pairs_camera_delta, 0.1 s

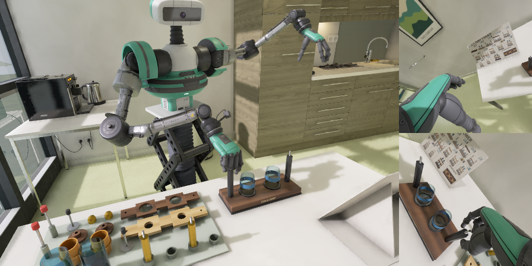R 109 131 786, 4 93 35, 68 23 -69, 12, tips 8 29 124, 23 66 125, 7 45 69, -10 42 62, -22 41 56. L 525 -348 1043, 5 92 38, -61 -28 74, 96, tips 15 12 123, 21 -106 124, 4 -106 125, -13 -107 122, -28 -104 102. Base. Camera 1309, -5 -92 -38

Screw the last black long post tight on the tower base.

R: position x=+0 y=+0 z=+0 grip=-11 thumb thumb_x=-5 thumb_y=+9 thumb_z=+0 index index_x=+6 index_y=-8 index_z=-1 middle middle_x=+0 middle_y=+0 middle_z=-1 ring ring_x=+0 ring_y=+0 ring_z=+0 little little_x=+0 little_y=+0 little_z=+0 | L: position x=+0 y=+0 z=+0 | base forward=+0 left=+0 turn_left=+0.0
